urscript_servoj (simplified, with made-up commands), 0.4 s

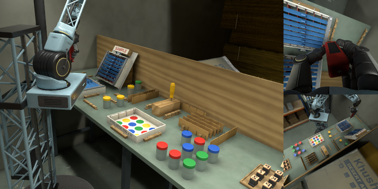R joints -65 34 43 100 -23 47 -28, -44 688 255, -12 12 -99, -79 58 16, 36, tips 0 -26 174, 30 25 179, 0 34 179, -30 -3 173. Torso joints 564. Base. Camera 480 -1136 672, 2 93 -37, 100 0 6
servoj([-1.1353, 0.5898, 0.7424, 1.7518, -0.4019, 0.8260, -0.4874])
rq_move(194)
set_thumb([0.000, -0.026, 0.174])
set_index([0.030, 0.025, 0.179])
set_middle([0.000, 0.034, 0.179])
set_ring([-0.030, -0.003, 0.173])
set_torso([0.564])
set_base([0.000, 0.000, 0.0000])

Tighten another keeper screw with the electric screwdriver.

servoj([-1.2040, 0.5261, 0.7635, 1.8736, -0.3892, 0.7592, -0.3867])
rq_move(219)
set_thumb([0.000, -0.006, 0.167])
set_index([0.030, 0.012, 0.176])
set_middle([0.000, 0.012, 0.173])
set_ring([-0.030, -0.002, 0.173])
set_base([0.000, 0.000, -0.0004])
